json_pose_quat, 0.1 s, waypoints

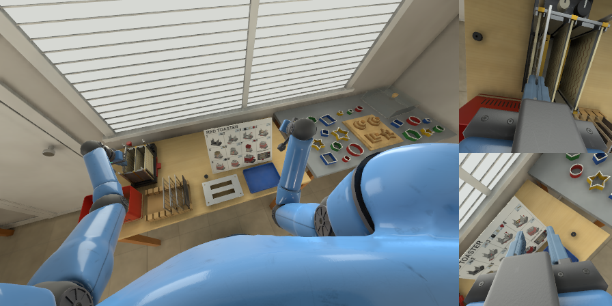R 510 -421 370, 62 -29 -73, -59 -78 -19, 40. L 677 430 174, 26 -1 -97, -1 -100 1, 3. Base. Camera 99 -20 914, 54 -15 -83, -27 -96 0
{"right": {"position": [0.510, -0.421, 0.370], "rotation": [0.031, 0.870, -0.327, 0.367], "gripper": 0.040}, "left": {"position": [0.677, 0.430, 0.174], "rotation": [0.004, 0.991, -0.003, 0.132], "gripper": 0.003}, "base": [0.000, 0.000, 0.000]}

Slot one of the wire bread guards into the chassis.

{"right": {"position": [0.511, -0.421, 0.371], "rotation": [0.031, 0.872, -0.325, 0.365]}, "left": {"position": [0.677, 0.430, 0.168], "rotation": [0.003, 0.990, -0.003, 0.141], "gripper": 0.000}}
